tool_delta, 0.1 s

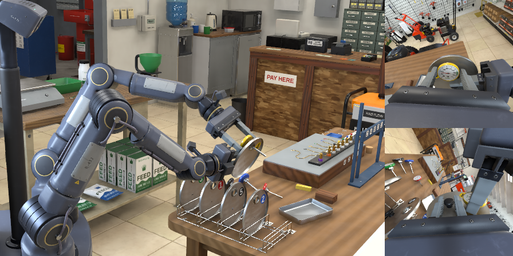R 167 549 1498, 70 10 71, 31 -94 -16, 25. L 181 492 1491, 72 53 -45, -67 34 -66, 57. Camera 793, 1 29 96, 100 -3 0

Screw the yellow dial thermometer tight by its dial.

R500500500500500500476 L500500498499518496500
